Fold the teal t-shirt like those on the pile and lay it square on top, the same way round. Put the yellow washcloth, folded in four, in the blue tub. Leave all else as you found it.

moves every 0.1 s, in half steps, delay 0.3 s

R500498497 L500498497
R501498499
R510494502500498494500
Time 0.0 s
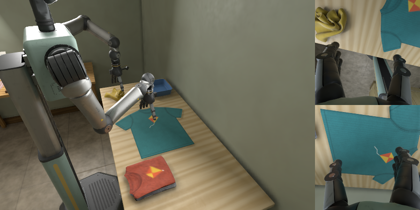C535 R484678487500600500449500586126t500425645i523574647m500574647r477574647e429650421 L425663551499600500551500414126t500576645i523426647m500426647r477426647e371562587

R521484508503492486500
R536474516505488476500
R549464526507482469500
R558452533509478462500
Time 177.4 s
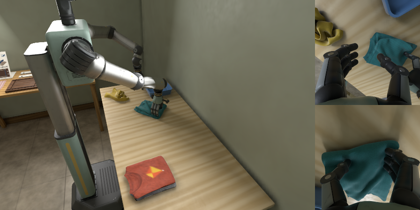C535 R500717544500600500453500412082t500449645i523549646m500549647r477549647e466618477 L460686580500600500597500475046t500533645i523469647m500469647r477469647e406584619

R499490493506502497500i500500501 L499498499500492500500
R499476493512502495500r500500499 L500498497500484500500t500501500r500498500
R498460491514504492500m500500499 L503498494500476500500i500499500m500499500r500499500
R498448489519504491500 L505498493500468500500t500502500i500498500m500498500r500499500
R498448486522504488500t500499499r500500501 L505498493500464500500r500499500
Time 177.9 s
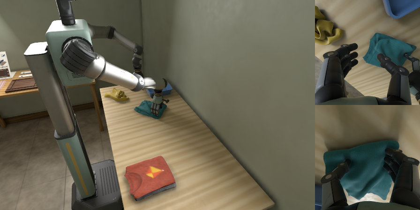C535 R500715543502600503452504412081t500450645i523549647m500549647r477549647e467622472 L460686580499600500598501481047t500533645i523468647m500468647r477468647e406585619

R498452486522506488500r500500501 L505498493500464500500t500502500
R498460483520510495500i500500499 L506498492500466500500i500499500m500499500r500498500
R502466479520514501500 L507498490500464497500t500502500i500499500m500499500
R505470473518514505500 L510498490500464497500i500498500m500498500r500498500
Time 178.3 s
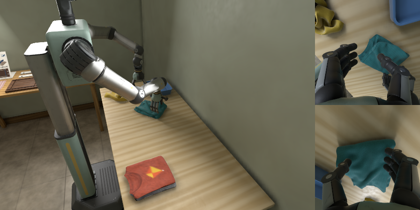C535 R500705542511598518450521416081t500450645i523549647m500549646r477549647e468632455 L461686579499600500600501506050t500535645i523467647m500467647r477467647e406586618

R507472466518514505500 L510498490500464500500t500502500
R507474458520514504500 L509498489500464500500
R508476452520514504500e480524437 L510498488500464500500t500502500i500498500m500498500r500498500
R509478451518514505500 L510498488500466500500e517502492
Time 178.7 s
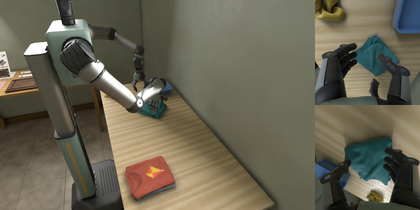C535 R501698537511595530441531425082t500449645i523549646m500549646r477549647e466637443 L463686578500600500594500533053t500536645i523465647m500465647r477465647e408587617

R509480448518516505500 L510498488500466500500e524492491
R511482444520516504500 L512498489500464500500t500502500i500499500m500499500
R509482442520514504500 L515498486500464500500i500498500m500498500r500498500
R509482442520514504500 L515500484500464500500e523498490
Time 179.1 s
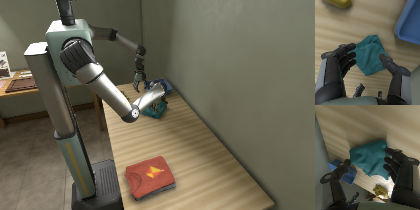C535 R503694527512590542432538438082t500449645i523549646m500549646r477549647e461641429 L466686576500600500582500557056t500538645i523464647m500464647r477464647e411587616

R506484442518514505500 L516500485500464500500t500502500e527490488
R505486444514514506500 L519500482500464500500i500499500m500499500e525496488
R505484446511512506500 L519500482500464500500i500499500m500499500r500498500e525504485
R504484445504510507500 L522502480500466500500
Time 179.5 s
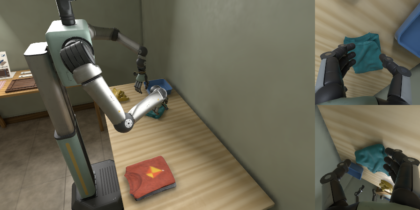C535 R505690515515584552425544451082t500449645i523549646m500549646r477549647e455643413 L469686573500600500564500577059t500539645i523462647m500462647r477462647e416587614

R504484439500510508500 L523502478501466499500t500502500i500498500m500498500
R503484435498510507500 L525502477501464499500e531502480
R501484431498510507500e505480452 L525502477499464499500r500499500e533492480
R500484426498510510500e518466437 L526502476499464499500i500499500m500499500e533496477
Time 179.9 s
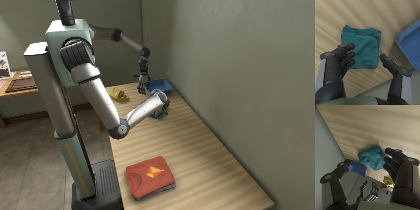C535 R506687503515582554418542460082t500449645i523549646m500549646r477549647e452642404 L474687569500600500541500591061t500540645i523462647m500462647r477461647e421588610

R499484425498510510500e520460433 L525502474500464500500t500502500i500498500m500498500r500498500
R497484426497510508500e517452430 L525504474500464500500
R494486429497508508500e510454437 L525506477500464500500
R491486432497508508500e499462446 L526504478500464500500r500499500
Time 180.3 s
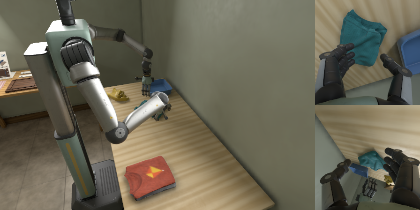C535 R507683487514584552413536466082t500449645i523549646m500549646r477549647e454636391 L480687564500600500515500599063t500541645i523460647m500460647r477460647e427588606

R488490434498510510500e495464447 L526504478499466499500t500502500i500499500m500499500r500499500e529504473
R488492440498510510500e493464452 L525504480499466499500e528502474
R487492444497508508500e492468459 L525504480500464500500i500499500m500499500r500499500
R483494453495506507500e500466465 L522504480500464500500i500498500m500498500r500498500
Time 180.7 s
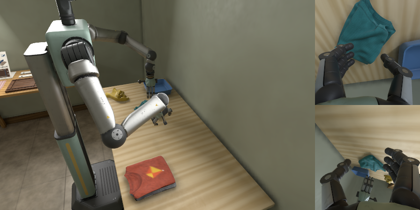C535 R505681472512586549409529472082t500449645i523549646m500549646r477549647e453627377 L486689559500600500488500599066t500543644i523459647m500459647r477459647e433590600

R480496458490506507500e511458468 L523506481501464499500t500501500
R479498462484502506500e526458481 L523508484501464499500t500502500r500498500
R479496468480498505500e536462491 L522508482499466499500i500499500m500499500e521506473
R479498468477498505500e540468502 L522508482499464499500i500499500m500499500e521504473
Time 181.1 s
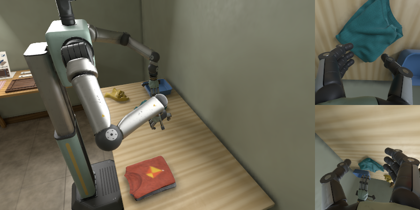C535 R502680461510589545406523476082t500449645i523549646m500549646r477549647e453618368 L492690555499600500462499592068t500544644i523457647m500457647r477458647e438592595

R479498468476498503500e539472507 L525506483499464499500r500499500
R474498469474496505500e541476511 L522510482500464500500t500502500i500498500m500498500r500498500
R473496471474496505500e539480516 L522510482500466500500
R474496475476498503500e545472519 L523510484501464499500m500498500
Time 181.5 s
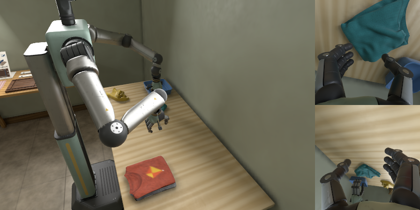C535 R498680454507595530405516472082t500449645i523549646m500549646r477549647e460610367 L498692551500600500438500579071t500545644i523457647m500457647r477457646e442593589

R473498476477498505500e553456519 L522512485500464497500i500499500
R474498478477498505500e557448521 L519512485499468499500t500501500i500499500r500499500
R477498484480498505500e554450523 L518508487500472500500m500499500
R479498489484498504500e544462524 L513506491500478500500i500499500
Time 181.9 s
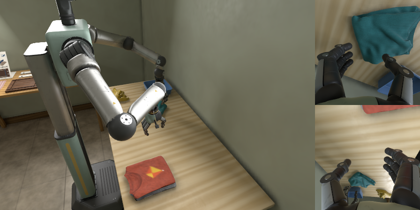C535 R492680447503599513406507468082t500449645i523549646m500549646r477549647e469603369 L503695547500600500420500559074t500547645i523455647m500455647r477455646e445596582

R483498491489498502500e532472520 L509504492499484499500
R487498495e518486516
L499498499501498499500
hold
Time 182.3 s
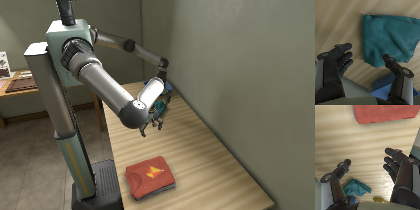C535 R489680444501600501406501466082t500449645i523549646m500549646r477549647e478594373 L507697544499600500410500545075t500547645i523455647m500454647r477455646e447598577

hold
hold
hold
R498498504 L496500504
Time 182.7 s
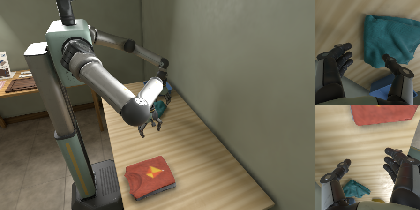C535 R488680443500600501406501466082t500449645i523549646m500549646r477549647e479593373 L507697544500600500410500544075t500547645i523454647m500454647r477455646e448598577

R495500507
L496498504
hold
R499498501
hold
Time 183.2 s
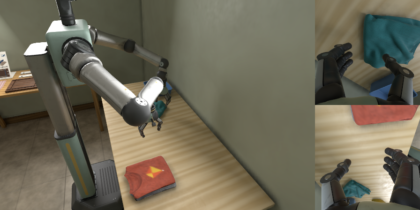C535 R488680444500600501406501466082t500449645i523549646m500549646r477549647e479594374 L507697544500600500410500544075t500547645i523454647m500454647r477455646e447598577

L497500500t500499500i500501500m500501500r500501500
L496508501501500504500
L493518501504500510500t500498500
L492530500506498516500t500495500i500505500m500505500r500505500
L492538500509498519500t500495500r500505500
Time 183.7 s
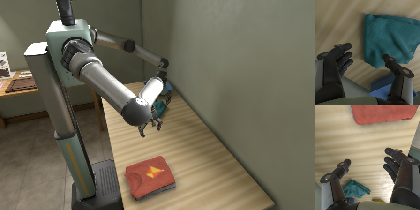C535 R488680444500600501406501466082t500449645i523549646m500549646r477549647e479594374 L507698545499600501410498544074t500547645i523455647m500455647r477455646e448598576

L492536500508500517500t500495500i500505500m500505500r500505500
L490532501507500513500t500495500i500505500m500505500r500505500
L489528502507500510500t500497500i500502500m500502500r500502500
L490526504i500501500m500501500r500501500
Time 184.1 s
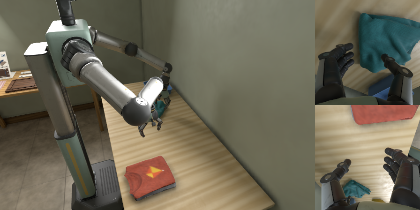C535 R488680444500600501406501466082t500449645i523549646m500549646r477549647e479594374 L505706544486599506411485543065t500542645i523459647m500459647r477459647e453601559

L494524503t500498500i500501500m500501500r500501500
Re504500504 L491524505t500494500i500504500m500504500r500504500e493516463
L490520507t500499500i500502500m500502500r500502500e493508474
L491512505
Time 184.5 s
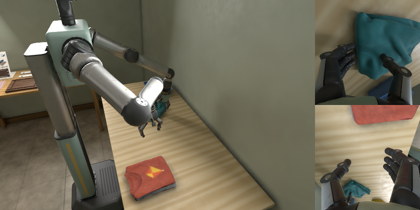C535 R488680444500600501406501466082t500449645i523549646m500549646r477549647e479594374 L505712544481598508412480542060t500540645i523461647m500461647r477462647e455605540

hold
hold
hold
hold
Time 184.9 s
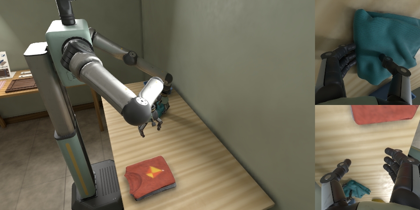C535 R488680444500600501406501466082t500449645i523549646m500549646r477549647e479593374 L504716545481598508412479542057t500538645i523464647m500463647r477464647e453606537

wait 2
L491498502
L491502502
L493504501
L493502501
L493502501
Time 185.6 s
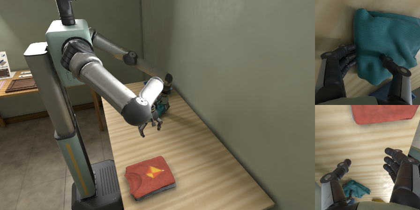C535 R488680444500600501406501466082t500449645i523549646m500549646r477549647e479593374 L504716545481598509411479542057t500538645i523464647m500463647r477464647e453607537

L491502502
L491502502
L493502501
hold
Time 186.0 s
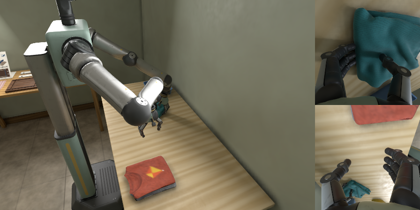C535 R488680444500600501406501466082t500449645i523549646m500549646r477549647e479593374 L504718545481598509412479542057t500538645i523464647m500463647r477464647e453607537

hold
Li500500501m500501500r500501500
L490500501t500499500
Lt500494500i500503500m500503500r500503500
